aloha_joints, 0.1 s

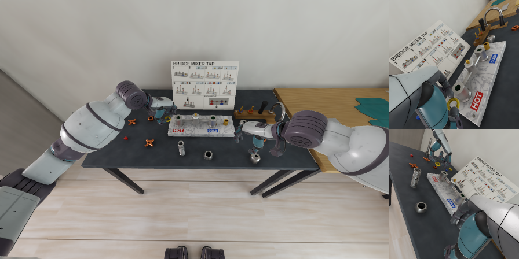R joints 55 73 -46 137 52 -57 29, 524 -226 898, 1 0 -100, 83 55 1, 56, tips 22 20 153, 34 96 154, 9 96 154. L joints 59 45 -37 115 51 -72 10, 686 155 888, 2 -1 -100, -81 59 -2, 14, tips 24 -34 134, 26 -80 135, 9 -56 78. Torso joints 456. Base. Head 1 52. Camera 204 1 1407, 62 1 -78, 2 -100 0
[1.037, 0.777, -0.651, 2.007, 0.896, -1.251, 0.182, 0.11, 0.024, -0.034, 0.134, 0.026, -0.080, 0.135, 0.009, -0.056, 0.078, 0.960, 1.272, -0.800, 2.387, 0.900, -0.994, 0.499, 0.47, 0.022, 0.020, 0.153, 0.034, 0.096, 0.154, 0.009, 0.096, 0.154, 0.456, 0.000, 0.000, 0.000, 0.017, 0.901]

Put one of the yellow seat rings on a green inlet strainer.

[1.106, 0.685, -0.688, 1.953, 0.852, -1.293, 0.200, 0.00, 0.024, -0.038, 0.132, 0.027, -0.075, 0.133, 0.009, -0.056, 0.078, 0.958, 1.274, -0.800, 2.387, 0.901, -0.990, 0.499, 0.47, 0.022, 0.020, 0.154, 0.034, 0.096, 0.154, 0.009, 0.097, 0.155, 0.456, 0.000, 0.000, 0.000, 0.017, 0.901]
